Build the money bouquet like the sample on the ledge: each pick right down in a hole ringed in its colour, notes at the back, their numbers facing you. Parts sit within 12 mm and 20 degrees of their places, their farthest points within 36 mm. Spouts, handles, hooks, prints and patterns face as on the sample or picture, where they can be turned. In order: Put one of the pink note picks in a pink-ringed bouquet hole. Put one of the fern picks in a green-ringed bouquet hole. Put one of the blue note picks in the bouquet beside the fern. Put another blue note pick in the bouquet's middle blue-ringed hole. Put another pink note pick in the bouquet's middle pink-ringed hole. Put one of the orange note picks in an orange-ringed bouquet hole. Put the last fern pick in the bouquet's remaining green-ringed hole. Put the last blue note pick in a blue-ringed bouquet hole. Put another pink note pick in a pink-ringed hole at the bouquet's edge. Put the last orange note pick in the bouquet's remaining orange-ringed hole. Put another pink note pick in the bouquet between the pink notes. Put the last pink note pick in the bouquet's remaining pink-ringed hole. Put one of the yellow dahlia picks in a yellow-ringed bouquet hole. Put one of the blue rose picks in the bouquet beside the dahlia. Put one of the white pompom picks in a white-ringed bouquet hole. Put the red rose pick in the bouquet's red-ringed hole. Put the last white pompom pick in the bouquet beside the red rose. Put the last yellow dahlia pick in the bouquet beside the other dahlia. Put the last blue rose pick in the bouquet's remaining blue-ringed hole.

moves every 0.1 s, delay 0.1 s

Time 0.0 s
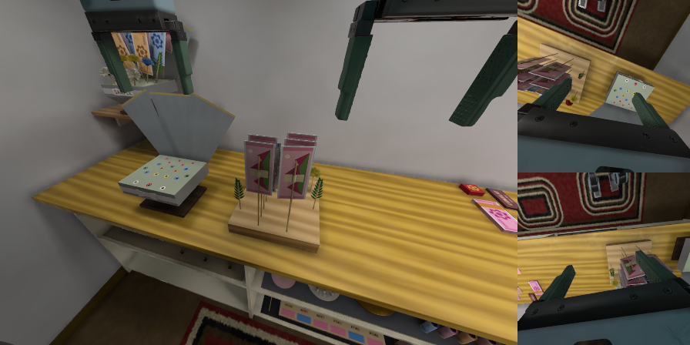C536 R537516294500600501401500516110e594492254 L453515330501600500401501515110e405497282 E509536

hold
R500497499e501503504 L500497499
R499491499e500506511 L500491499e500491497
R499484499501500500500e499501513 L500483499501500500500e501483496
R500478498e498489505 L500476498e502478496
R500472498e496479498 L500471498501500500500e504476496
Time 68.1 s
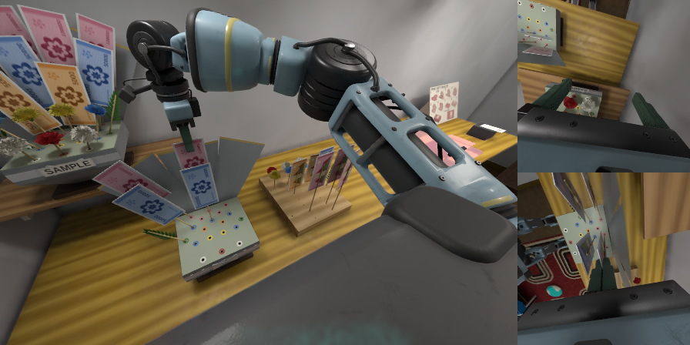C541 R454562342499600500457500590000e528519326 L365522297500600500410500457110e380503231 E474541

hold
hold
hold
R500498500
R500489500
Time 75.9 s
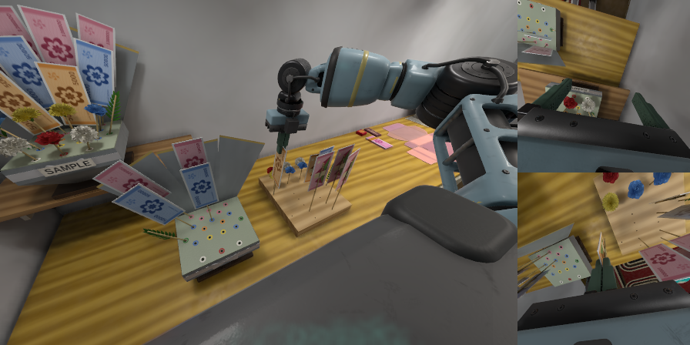C541 R515578362492600498594509532000e587525326 L365522298500600500410500457110e380503231 E474541

R481493482502467504500
R480493482502467503500
R480493482503467504500
R480493483503467504500
R480493482503467504500
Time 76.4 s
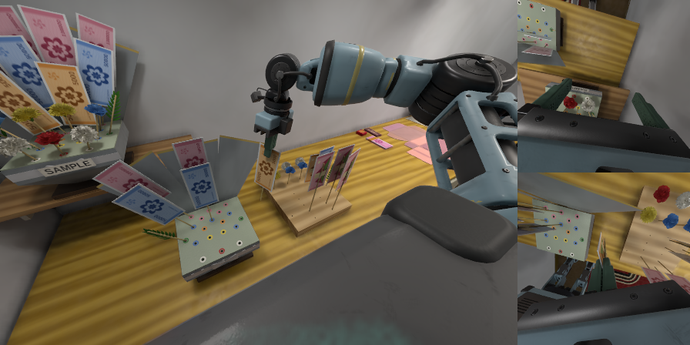C541 R503574351487599496550510586000e582524327 L365522297500600500410500457110e380503231 E474541

R479493482503467504500e489497503
R479493482503467505500e488497503
R478494483503467505500e487499504
R477496483504469505500
R475498484504471504500
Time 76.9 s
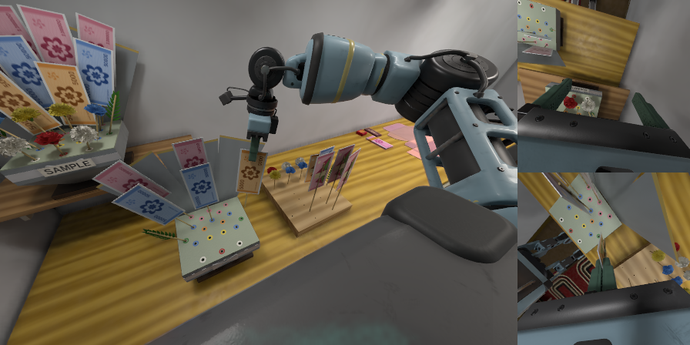C541 R492571342483598493495506600000e577523329 L365522297500600500410500457110e380503230 E474541

R474500486503475504500
R475504488502480504500
R478508491502487503500
R483510494501493501500
R491507497
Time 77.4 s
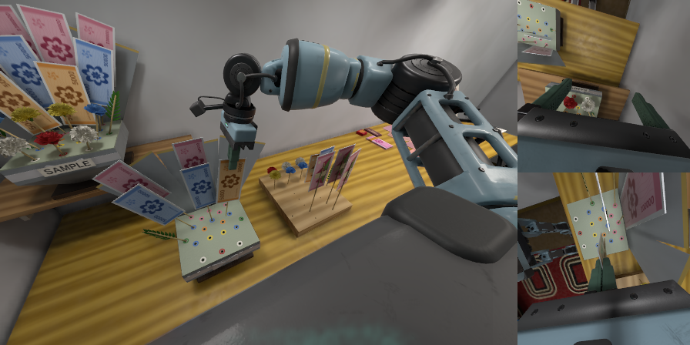C541 R479573335480598491458500591000e566525332 L365522297500600500410500457110e380503230 E474541

hold
hold
hold
hold
R499504499
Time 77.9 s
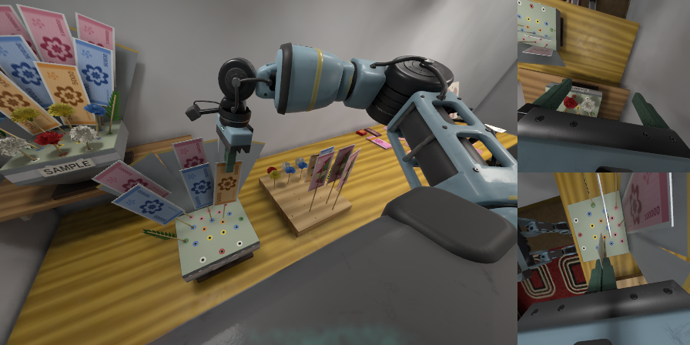C541 R478574335480598491458500591000e565525332 L365522297500600500410500457110e380503230 E474541

R498508499
R498510499
R498509499
R498510499501499500500
R498510499
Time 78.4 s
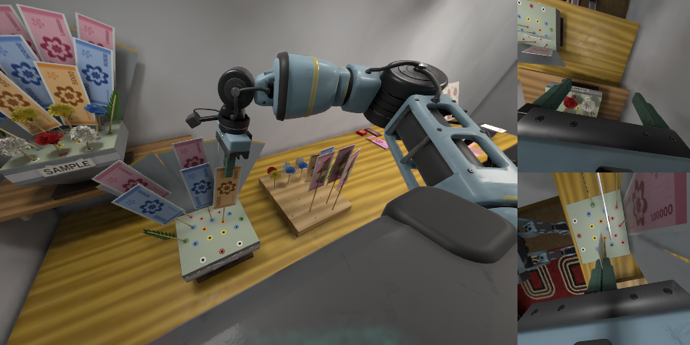C541 R477579334480598491457499590000e564527332 L365522297500600500410500457110e380503230 E474541

R498511499500500500500
R498513499e498502500
R497515499
R497516499
R497517499
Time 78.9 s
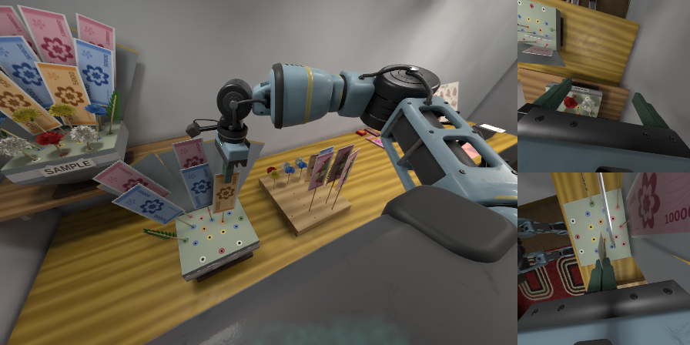C541 R475585334480598491457499590000e563529333 L365522298500600500410500457110e380503231 E474541

R498514499
R499509500
hold
hold
hold
R500503500500500500513
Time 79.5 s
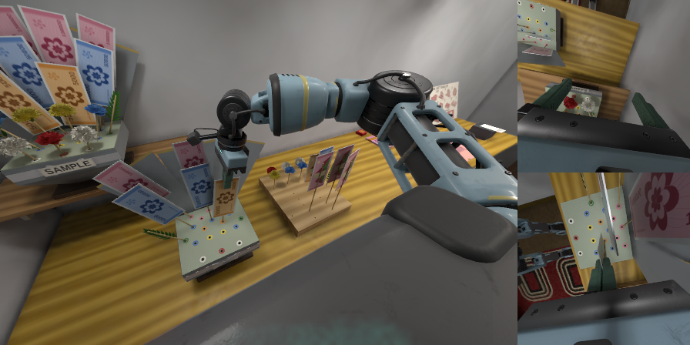C541 R475588334480598491457499590001e562531334 L365522298500600500410500457110e380503231 E474541

hold
hold
hold
R500497500
R502489501
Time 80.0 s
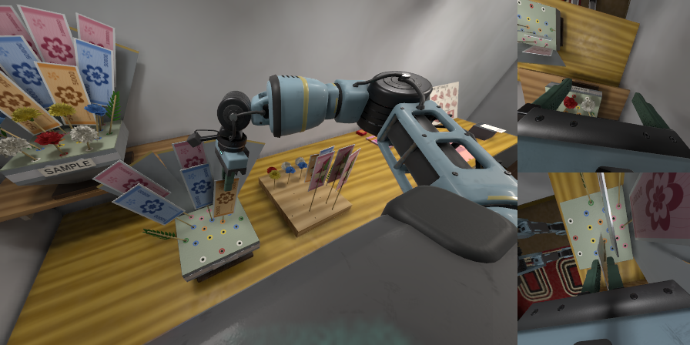C541 R475589334480598491457499590014e562531334 L365522297500600500410500457110e380503231 E474541

R504480503
R505478503500501500500
R507480503499502500500
R511482506499505499500
R517483509498509499500
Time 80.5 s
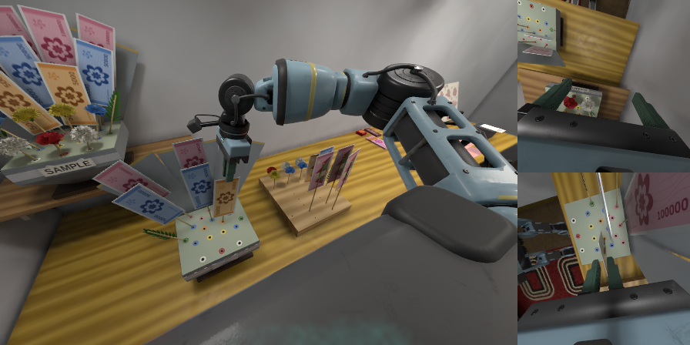C541 R478579335480598491459500591014e566527332 L365522297500600500410500457110e380503231 E474541

R528485514496517498500
R538488519495525497500e532495492
R544493523494529497500e536497490
R546498524494531497500e536502490
R546501523493531497500e534505489
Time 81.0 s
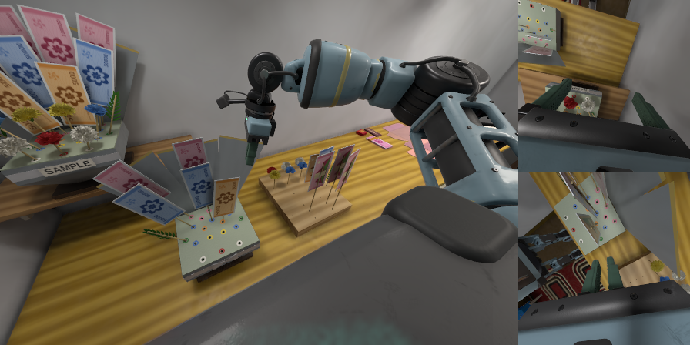C541 R497572345480598491500509600014e583526328 L365522297500600500410500457110e380503231 E474541

R545503523493531496500
R545503524494532496500
R545506523493532496500
R545504524493531497500
R545504524494531497500
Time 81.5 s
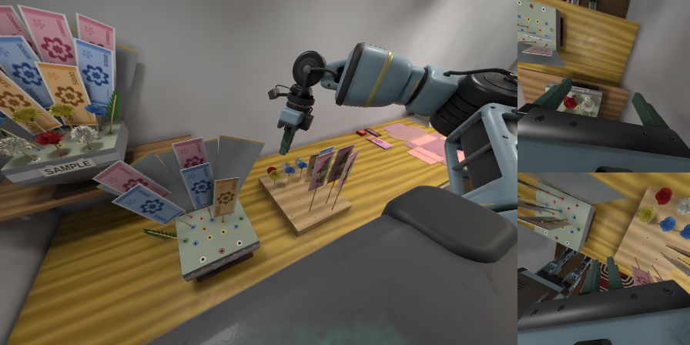C541 R519574356480597490553519583014e596529323 L365522297500600500410500457110e380503231 E474541

R545505523494532496500e518504489
R544505523493531496500e514503491
R544505523493531496500e512504492
R545507523493532496500e509505495
R544505523494531496500
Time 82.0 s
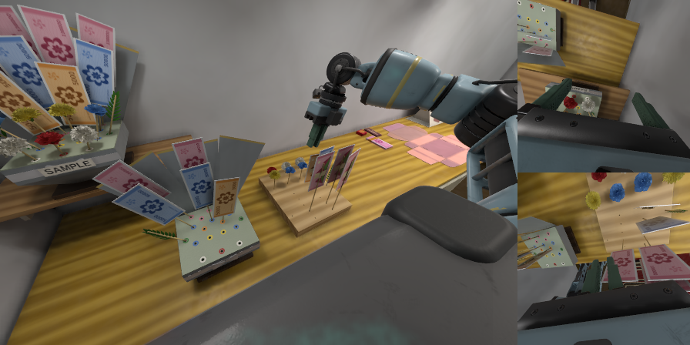C541 R545577369480597489591523535014e605532317 L365522297500600500410500457110e380503231 E474541

R544507523493531496500
R543509523493532496500
R542511522493531496500
R538514522494530496500
R533518520494529496500
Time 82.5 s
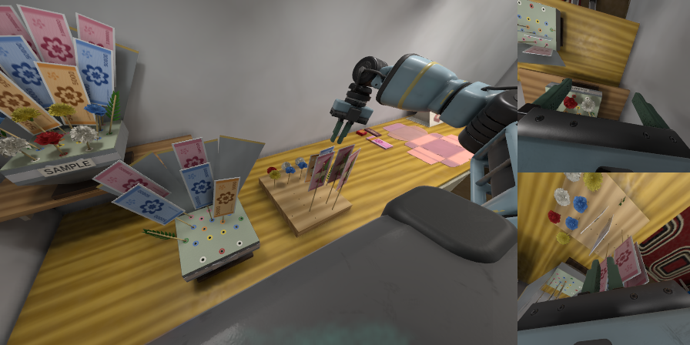C541 R569581382479597488595517473014e607535317 L365522297500600500410500457110e380503230 E474541

R525522517494527496500
R517526515495524497500
R510534515495523497500
R505541514495523497500
R502542512495520498500e481514513
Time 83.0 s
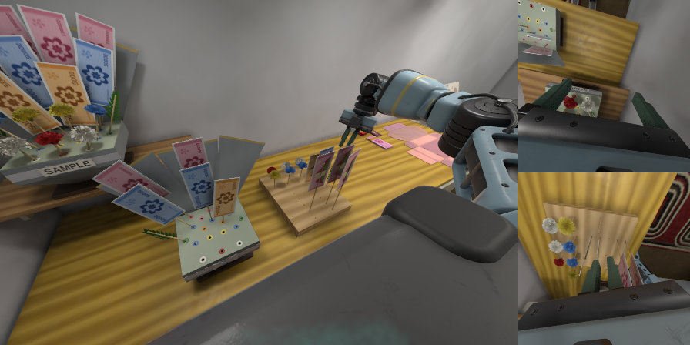C541 R581597392478597487567505426014e599541323 L365522297500600500410500457110e380503231 E474541

R501537509497514499500e482514513
R502528507498508499500
R503520505499504499500
R502512502
hold
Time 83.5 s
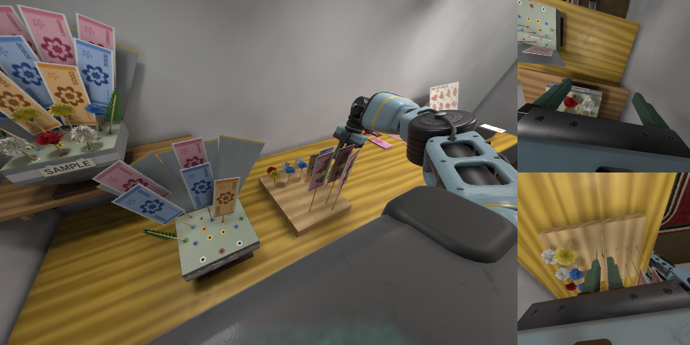C541 R582613396478596486551499414014e591547328 L365522297500600500410500457110e380503231 E474541

hold
hold
R499506499500500500508
R497512499
R496518498
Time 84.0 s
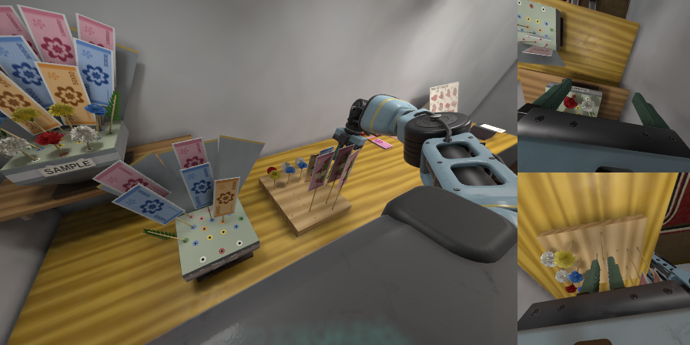C541 R582615396478596486551499414021e591548328 L365522297500600500410500457110e380503231 E474541

R495520497
R496519497
R497514498
R498508499
hold
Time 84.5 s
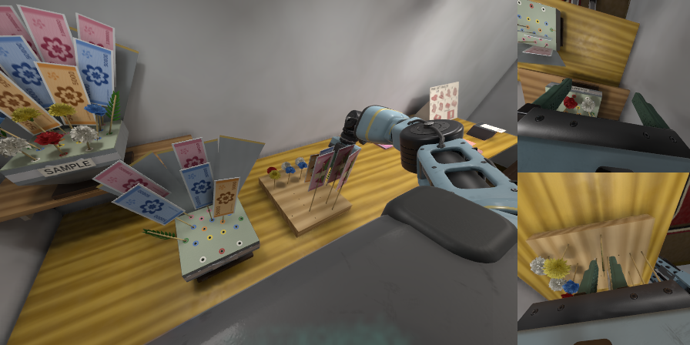C541 R580625394478596486551499414022e591552328 L365522297500600500410500457110e380503231 E474541

hold
hold
R500500500500500500478
hold
hold
hold
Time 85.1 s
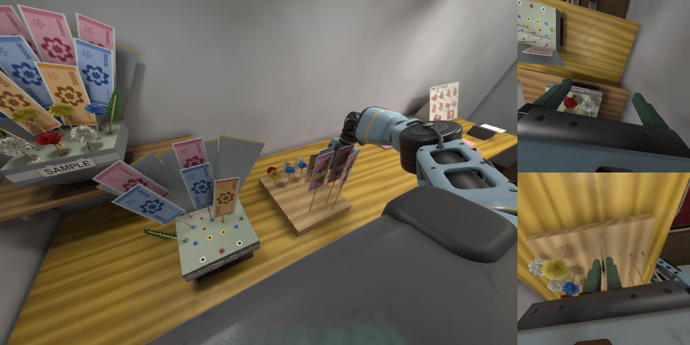C541 R580625394478596486551499414004e591552328 L365522297500600500410500457110e380503231 E474541

R500498500
R500496500
R500492500
R500488500
R500484500
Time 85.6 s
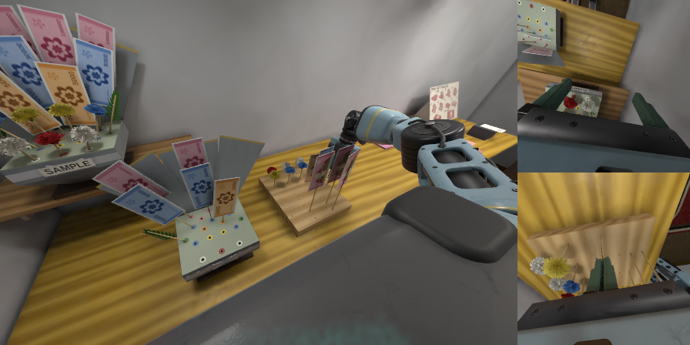C541 R580622394478596486551499414003e592551327 L365522297500600500410500457110e380503231 E474541

R500482500
R500478499
R500475498
R500472495500496501500
R500469488499492502500
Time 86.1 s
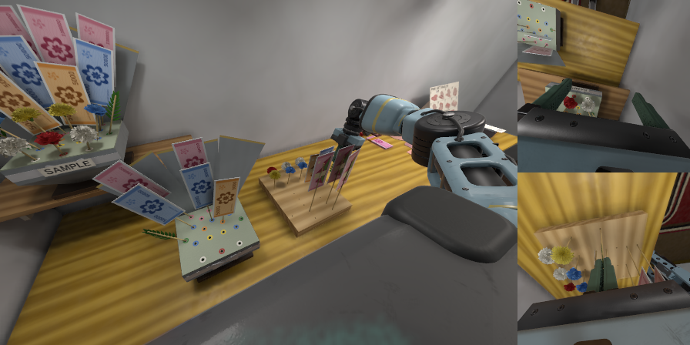C541 R580610394478596486552499414003e596544325 L365522297500600500410500457110e380503231 E474541

R498468481497487504500
R493469477497483505500
R485471475497479505500
R476472474497476505500
R467475475497473506500
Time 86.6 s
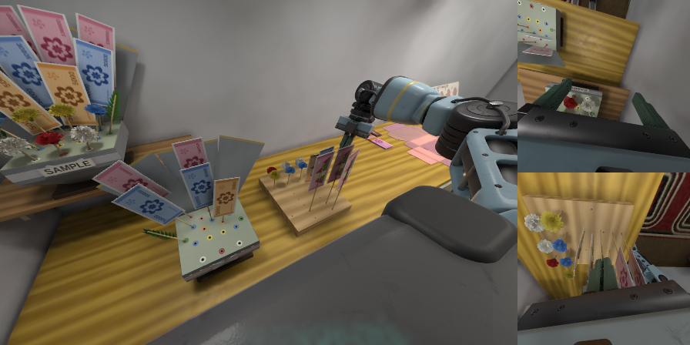C541 R575593383477594475576502434003e602538321 L365522297500600500410500457110e380503231 E474541

R462479476498471507500e495490502
R462484479499472508500
R467490484500475507500
R470494487502476507500
R471498489503475508500
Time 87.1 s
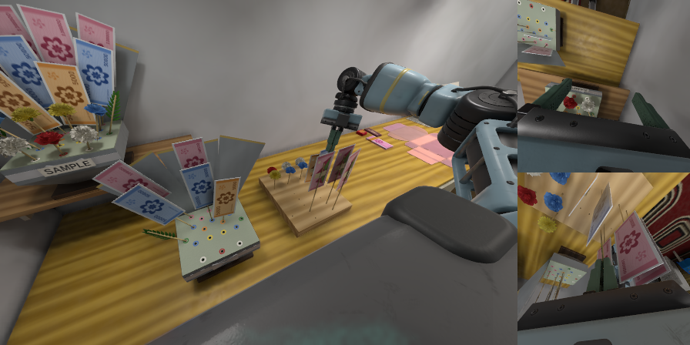C541 R558584372481591464596511476003e600535322 L365522297500600500410500457110e380503231 E474541

R471499490503472509500
R472501490504470509500
R474502490506470510500
R476502489506470510500e494498503
R478503488506469510500e495498502
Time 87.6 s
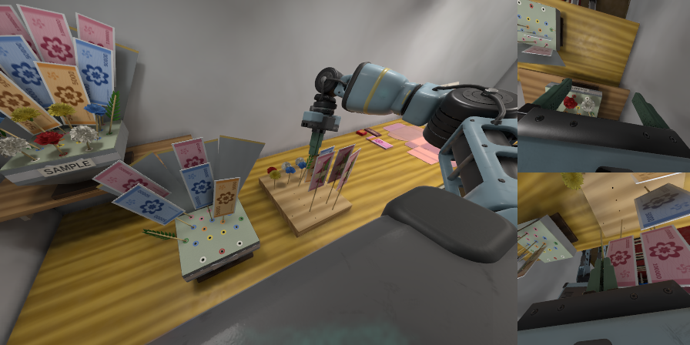C541 R543584366486592463592526530003e595535324 L365522297500600500410500457110e380503230 E474541

R478503488507469511500e497500501
R478504487508470511500
R478503487508470511500
R479504487508470511500
R479504487509470511500
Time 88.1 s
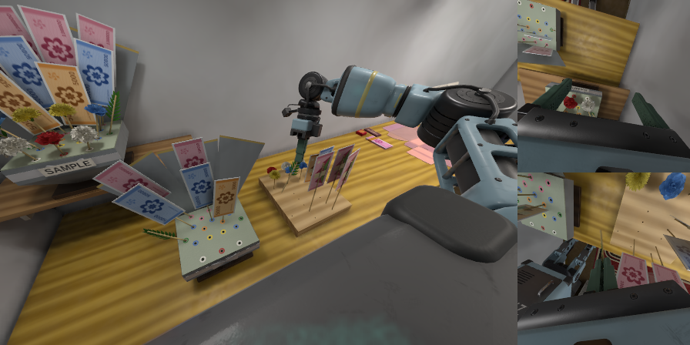C541 R529586359489594469547532582003e593536326 L365522298500600500410500457110e380503231 E474541

R479504486510471511500
R478505486511471512500
R476505486511472512500e502501500
R474506485511472512500e501501500
R473508484511473511500
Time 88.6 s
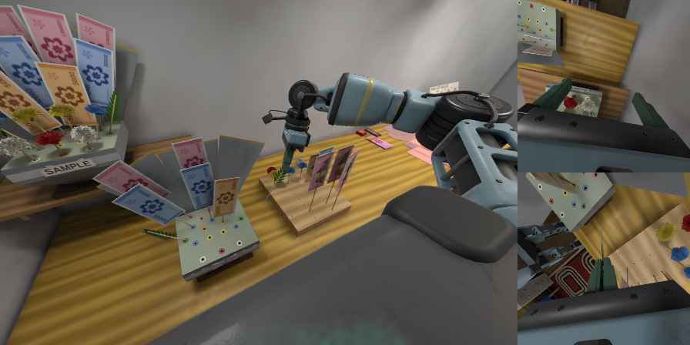C541 R516589351482597481489517598003e594537325 L365522297500600500410500457110e380503231 E474541

R473509484510477510500
R475511485507484508500
R480511489504491505500
R487508494
R494503497
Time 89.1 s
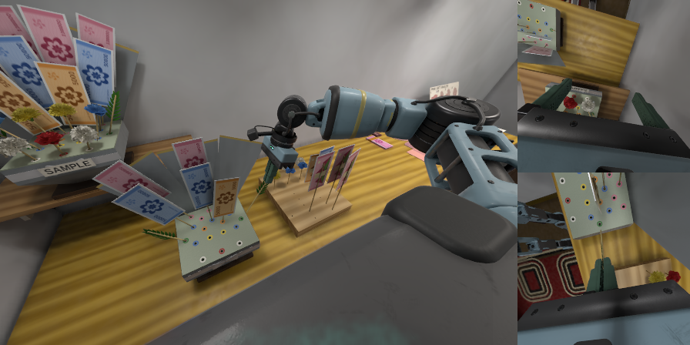C541 R504594344474596488458500591003e591540327 L365522297500600500410500457110e380503231 E474541

R499500499500500500500
hold
hold
R500500501
R499501501
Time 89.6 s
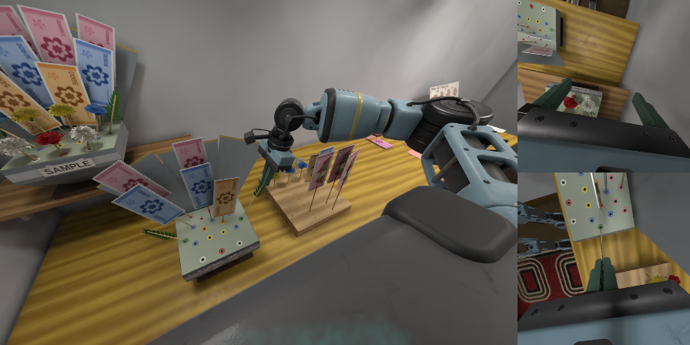C541 R503594343474596488457500590003e590540328 L365522297500600500410500457110e380503231 E474541

R498504499
R496507497
R495508497
R495508497
R496509498
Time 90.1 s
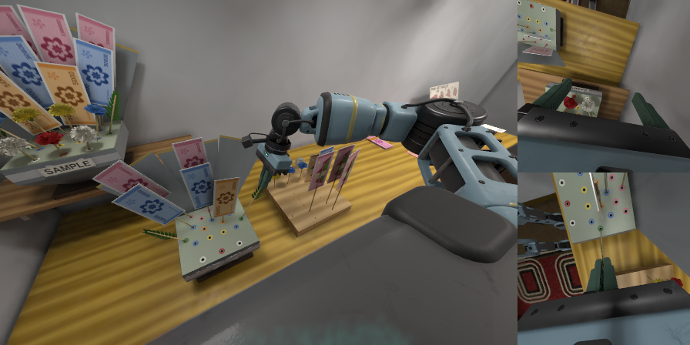C541 R501598342474596488457500591003e589541328 L365522297500600500410500457110e380503231 E474541

R496508498
R497506499
hold
hold
hold
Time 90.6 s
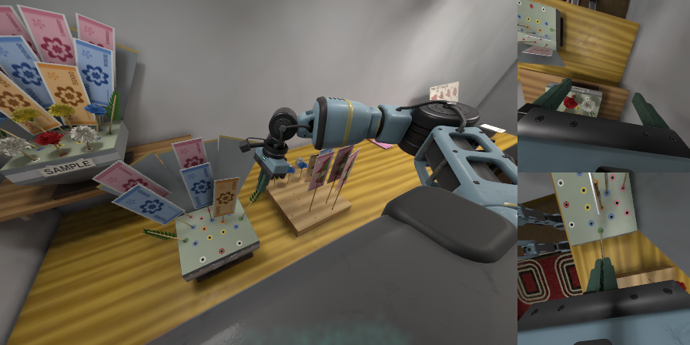C541 R499600342473596488457500590003e588542329 L365522297500600500410500457110e380503231 E474541

R497505498
R495510497
R494513497e494501502
R493514497
R493513497500500500500
R494513497
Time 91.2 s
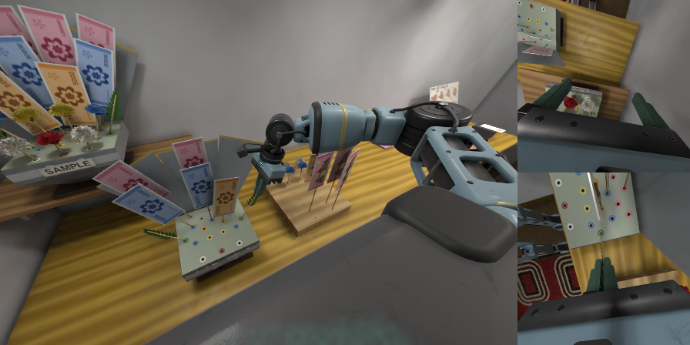C541 R496605341473596488457500590003e585544330 L365522298500600500410500457110e380503231 E474541

R496508498
hold
hold
hold
R499503500500500500511
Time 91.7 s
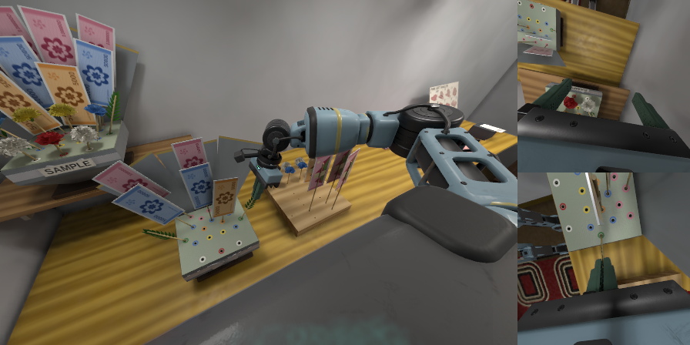C541 R495607340473596488457500590003e584544331 L365522298500600500410500457110e380503231 E474541

hold
hold
hold
R502493500
R505482502
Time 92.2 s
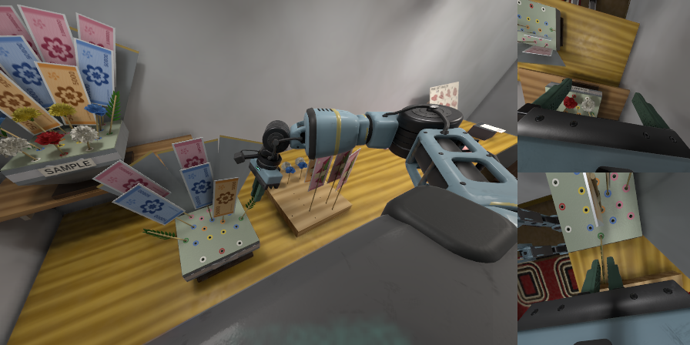C541 R495607340473596488457500590014e584544330 L365522297500600500410500457110e380503231 E474541

R507476504
R509476505499502499500
R511477507498505499500
R514477510498509499500
R518478512497515498500
